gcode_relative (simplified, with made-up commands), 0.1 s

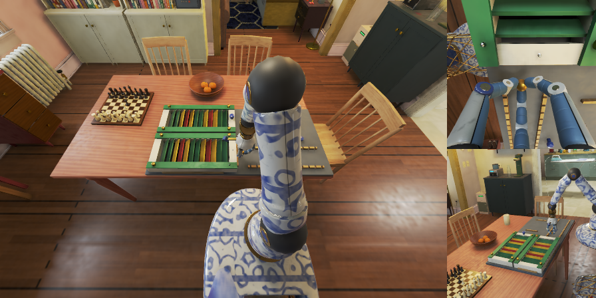R 434 52 89, 1 1 -100, 86 -51 0, 12, tips 0 -14 146, 13 7 146, -11 7 145. Base. Head 0 57. Camera 10 151 783, 54 0 -84, 0 -100 0

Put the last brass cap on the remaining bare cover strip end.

G91 G1 X-7.0 Y8.0 Z5.3 A0.1 B-0.1 C3.6 S0.6
